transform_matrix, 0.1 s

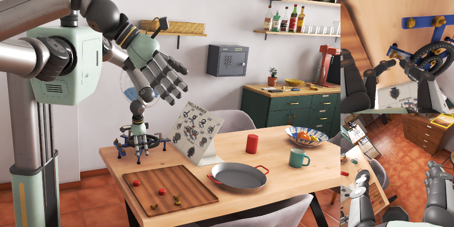R 496 -411 641, 79 9 -60, -4 -98 -19, 126, tips 0 -75 145, 23 74 147, 0 74 147, -23 74 147. L 258 382 120, 1 24 -97, -38 90 22, 7, tips 0 14 143, 23 -100 131, 0 -10 144, -23 -100 131. Base. Camera 538 -1171 789, -7 95 -29, 99 10 6
right matrix: 0.609 -0.037 0.792 0.496 -0.176 -0.980 0.089 -0.411 0.773 -0.194 -0.603 0.641; gripper: 0.126; thumb: 0.000 -0.075 0.145; index: 0.023 0.074 0.147; middle: 0.000 0.074 0.147; ring: -0.023 0.074 0.147
left matrix: -0.923 -0.384 0.012 0.258 -0.370 0.897 0.241 0.382 -0.103 0.218 -0.971 0.120; gripper: 0.007; thumb: 0.000 0.014 0.143; index: 0.023 -0.100 0.131; middle: 0.000 -0.010 0.144; ring: -0.023 -0.100 0.131
base: 0.000 0.000 0.000

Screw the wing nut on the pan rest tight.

right matrix: 0.608 -0.037 0.793 0.496 -0.176 -0.980 0.089 -0.411 0.774 -0.194 -0.603 0.641
left matrix: -0.638 -0.770 0.010 0.258 -0.746 0.621 0.241 0.382 -0.192 0.146 -0.970 0.119; gripper: 0.010; thumb: 0.000 0.018 0.145; index: 0.023 -0.103 0.128; middle: 0.000 -0.016 0.147; ring: -0.023 -0.103 0.128
